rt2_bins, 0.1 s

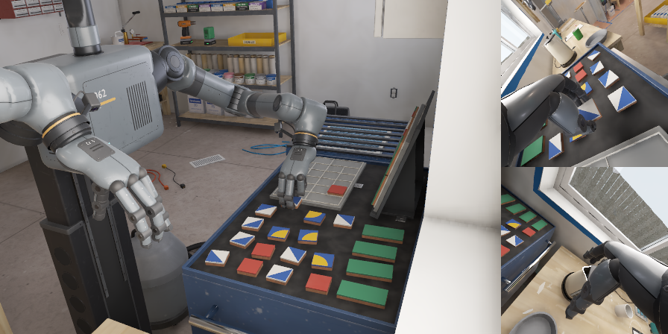R 418 -333 271, 0 0 -100, 100 0 0, 96, tips 17 -13 122, 29 106 123, 6 107 125, -18 107 121. L 472 164 53, 0 -3 -100, -4 100 -3, 40, tips 17 -17 124, 26 -74 125, 6 -74 124, -13 -41 60. Base. Camera 845 -728 597, -43 80 -42, 89 45 -7

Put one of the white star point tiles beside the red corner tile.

0 128 128 128 128 128 128 0 128 128 128 128 128 128 128 128 128 128 128 128 131 144 129 126 129 127 188 128 128 128 128 128 128 128 128 128 128 128 127 128 128 128
